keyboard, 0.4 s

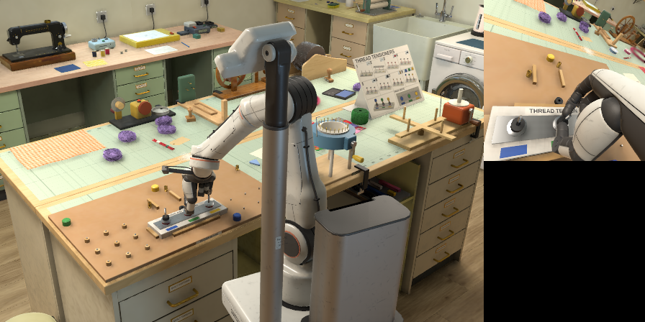R -179 986 1606, -13 99 -2, -14 0 99, 5, tips 25 47 155, 26 83 157, 9 64 89, -15 61 79, -31 60 72. Base. Camera 1042, 0 45 89, 100 0 0

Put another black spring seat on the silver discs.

> r12 z3 thumb -1 -13 5 index -2 12 5
